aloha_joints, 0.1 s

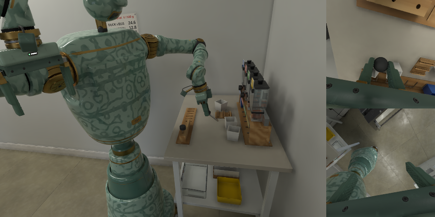R joints -39 99 88 132 -120 157 172, 249 -341 456, 0 0 -100, 0 -100 0, 110. L joints 74 69 -95 135 82 -96 -56, 351 291 142, 21 10 -97, -40 92 1, 29. Torso joints 387. Base. Camera 730 -490 610, -58 68 -45, 79 61 -10
[1.287, 1.196, -1.659, 2.354, 1.426, -1.671, -0.977, 0.27, -0.673, 1.722, 1.534, 2.305, -2.103, 2.745, 2.996, 1.00, 0.387, 0.000, 0.000, 0.000]

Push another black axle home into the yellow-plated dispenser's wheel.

[1.203, 1.172, -1.699, 2.375, 1.022, -1.725, -0.820, 0.18, -0.676, 1.721, 1.535, 2.307, -2.101, 2.741, 3.000, 1.00, 0.387, 0.000, 0.000, 0.000]
